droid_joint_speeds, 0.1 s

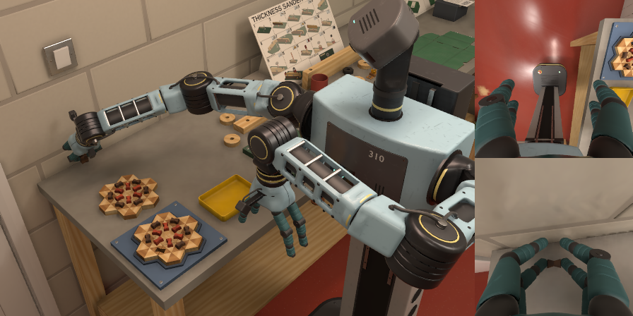R joints 44 78 -52 55 -135 69 -7, 374 -806 65, -9 -66 -74, -99 13 0, 16, tips 19 -16 131, 19 16 131, -19 18 132, -19 -18 131. L joints 105 9 -80 100 -73 99 4, 345 -51 245, 0 0 -100, 0 -100 0, 112, tips 19 66 131, 19 -66 131, -19 -66 131, -19 66 131. Torso joints 683. Base. Camera 895 444 1001, -54 -58 -61, -71 70 -3

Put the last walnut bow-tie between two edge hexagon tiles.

[-0.20, 0.47, -0.06, 0.85, 0.27, -0.18, -0.04, 0.85, 0.000, 0.000, 0.000, 0.000, 0.000, 0.000, 0.000, -0.011, -0.007, 0.000, 0.000, 0.000, 0.00, 0.00, 0.00, -0.01, 0.00, 0.00, 0.00, 0.00, 0.000, 0.000, 0.000, 0.000, 0.000, 0.000, 0.000, 0.000, 0.000, 0.000, 0.000, 0.000, 0.000, 0.000, 0.000, 0.00]
